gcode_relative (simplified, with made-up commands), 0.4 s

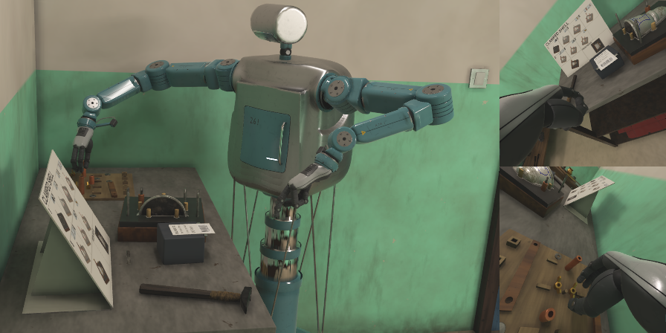R 457 -543 923, 0 0 -100, 85 53 0, 32, tips 15 23 125, 21 70 125, 4 71 125. L 379 359 988, 0 0 -100, -95 30 0, 0, tips 33 -78 95, 29 -110 121, 5 -40 64. Base. Camera 1661 1331 1535, -72 -65 -26, -68 73 6

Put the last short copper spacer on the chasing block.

T1 G91 G1 X-37.1 Y-9.8 Z-24.0 A-0.1 B0.0 C2.1 S32.3
